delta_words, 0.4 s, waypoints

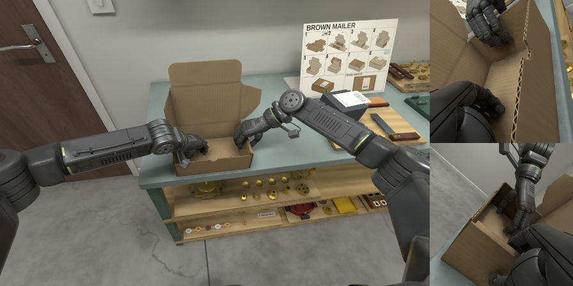R 103 504 428, -15 99 -2, -99 -15 -6, 13, tips 13 31 103, 17 56 105, 4 58 104, -10 59 102, -23 58 92. L -62 529 400, -3 100 4, -69 1 -73, 54, tips 11 -5 104, 17 -72 105, 4 -72 105, -10 -73 102, -23 -75 92. Base. Head -8 49. Camera 543, 0 75 66, 100 0 0

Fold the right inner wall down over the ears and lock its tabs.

R left 1 away 2 tipnear 1 tipleft 6 close 13t503527485i500485495m499495498r500495499l501496499 L left 2 down 13 tipaway 0 close 2t502498500i500501500m500500500r500500500l500500500 B500500500
